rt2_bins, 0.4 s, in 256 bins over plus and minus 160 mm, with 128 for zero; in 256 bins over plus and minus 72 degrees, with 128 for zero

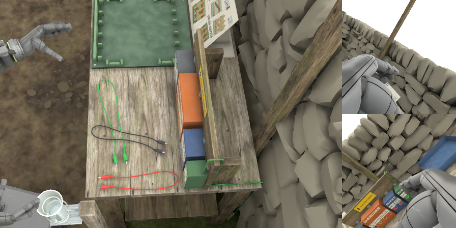R 399 23 452, 21 97 -14, 94 -23 -23, 81, tips 13 -10 103, 18 89 104, 3 90 105, -11 90 102, -24 88 86. L 387 435 573, 98 10 -18, 6 -97 -24, 81, tips 13 10 103, 18 -89 104, 3 -89 105, -11 -90 102, -24 -88 86. Base. Camera 794 -155 1436, -6 46 -89, 97 23 6

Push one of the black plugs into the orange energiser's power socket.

0 129 130 128 128 128 128 0 128 128 128 128 128 128 128 128 128 128 128 128 128 128 128 129 130 127 128 128 128 0 128 128 128 128 128 128 128 128 128 128 128 128 128 128 128 155 204 119
